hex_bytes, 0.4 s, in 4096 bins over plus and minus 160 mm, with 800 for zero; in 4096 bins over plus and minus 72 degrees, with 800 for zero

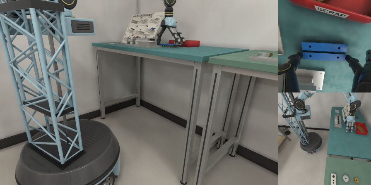R 210 69 1266, 0 100 1, 70 0 -72, 137, tips 0 -83 176, 30 124 157, 0 78 178, -30 125 157. Base. Camera 951, 0 35 94, 100 -1 0

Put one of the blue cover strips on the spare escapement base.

80080080080080080036E80089481280078885880075F7FE80077B864800800800
